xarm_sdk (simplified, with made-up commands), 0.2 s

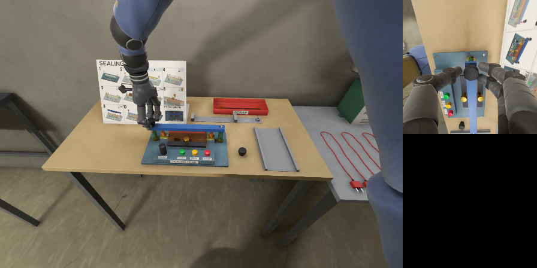R 704 160 120, -1 0 -100, 98 -21 -1, 33, tips 0 -28 177, 15 27 178, -15 27 179. Base. Head -4 43. Camera 139 -8 573, 72 -5 -69, -7 -100 0
arm.set_servo_cartesian([704.4, 160.5, 120.0, -179.6, 0.0, 77.6])
arm.set_gripper_position(184)
arm.move_thumb(0.0, -28.3, 176.6)
arm.move_index(15.2, 27.2, 178.1)
arm.move_middle(-15.2, 27.0, 178.5)
base.move(0.0, 0.0, 0.0)
head.move(-4.0, 43.4)

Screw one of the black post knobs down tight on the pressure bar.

arm.set_servo_cartesian([703.9, 160.7, 120.0, -179.6, 0.0, 77.9])
arm.set_gripper_position(182)
arm.move_thumb(0.0, -28.4, 176.6)
arm.move_index(15.2, 26.9, 178.0)
arm.move_middle(-15.2, 26.8, 178.5)
base.move(0.0, 0.1, 0.0)
